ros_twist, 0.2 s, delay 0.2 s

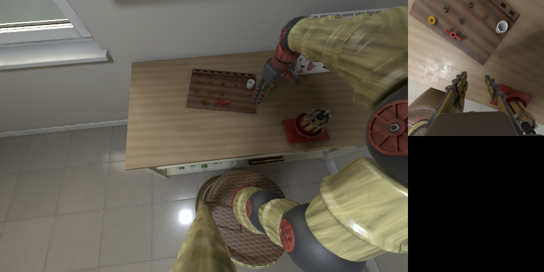R 493 47 201, 0 -1 -100, 70 -71 1, 46. Base. Camera 29 205 779, 35 8 -93, 23 -97 0

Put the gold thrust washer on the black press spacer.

twist: {linear: {x: 0.024, y: 0.252, z: -0.107}, angular: {x: 0.00, y: 0.00, z: 0.00}}
gripper: {position: 0.046}
cmd_vel: {linear: {x: 0.000, y: 0.000}, angular: {z: 0.00}}
